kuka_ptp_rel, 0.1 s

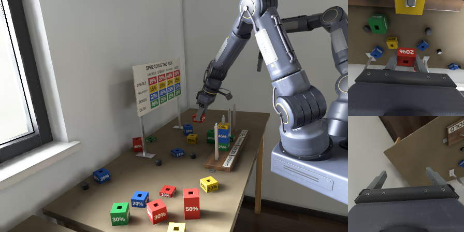R joints 10 30 10 62 -24 79 -7, 578 -330 324, 17 2 -99, -11 99 0, 110. L joints -28 29 -28 110 -37 30 58, 502 237 167, 34 18 -92, -47 89 0, 44. Torso joints 536. Base. Camera -318 910 493, 80 -52 -29, -56 -83 -6

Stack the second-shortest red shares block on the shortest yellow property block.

L: PTP_REL {A1 -3.87, A2 -2.84, A3 -0.76, A4 2.55, A5 -1.27, A6 2.14, A7 2.82}
L: GRIP(32.9)
